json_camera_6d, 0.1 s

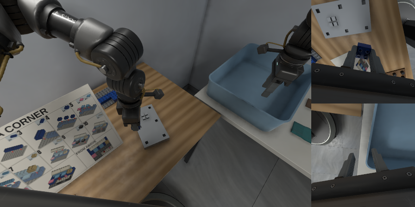R 410 -53 554, 0 62 79, 45 -70 55, 42. L -71 70 536, 0 62 79, 4 79 -62, 31. Base. Head 6 52. Camera 645, 0 -62 -79
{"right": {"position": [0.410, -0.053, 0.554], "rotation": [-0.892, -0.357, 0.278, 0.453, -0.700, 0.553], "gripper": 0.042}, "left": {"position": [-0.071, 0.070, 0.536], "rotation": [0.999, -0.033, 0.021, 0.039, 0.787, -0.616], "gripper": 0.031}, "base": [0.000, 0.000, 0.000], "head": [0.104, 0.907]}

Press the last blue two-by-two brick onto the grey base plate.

{"right": {"position": [0.409, -0.053, 0.555], "rotation": [-0.892, -0.357, 0.278, 0.452, -0.700, 0.553], "gripper": 0.042}, "left": {"position": [-0.087, 0.048, 0.565], "rotation": [0.952, -0.242, 0.185, 0.305, 0.749, -0.588], "gripper": 0.000}, "base": [0.000, 0.000, 0.000], "head": [0.105, 0.907]}
